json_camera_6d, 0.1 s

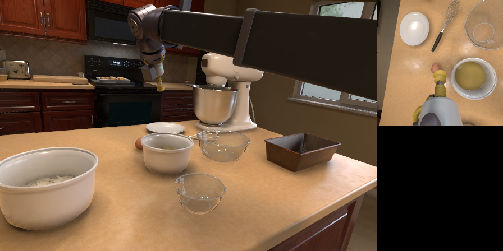R -84 -110 670, 11 72 68, 83 31 -46, 40. Camera 288, 8 -96 -26
{"arm": {"position": [-0.084, -0.110, 0.670], "rotation": [0.540, -0.619, 0.570, 0.835, 0.308, -0.457], "gripper": 0.040}}

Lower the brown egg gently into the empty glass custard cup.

{"arm": {"position": [-0.098, -0.094, 0.669], "rotation": [0.423, -0.712, 0.561, 0.900, 0.258, -0.352], "gripper": 0.040}}
